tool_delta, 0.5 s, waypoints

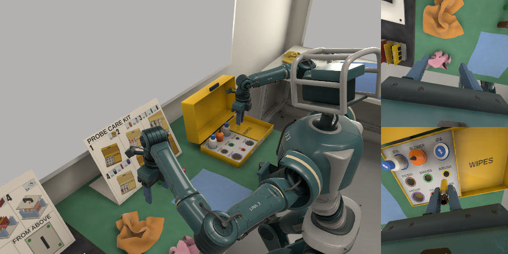R 243 811 1259, 0 100 1, 58 -1 82, 17. L -103 706 685, -1 100 0, 59 1 81, 69. Base. Camera 1753, 0 56 83, 100 0 0

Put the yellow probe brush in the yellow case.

R500507538499500499498 L501500500499499501500 B499500500
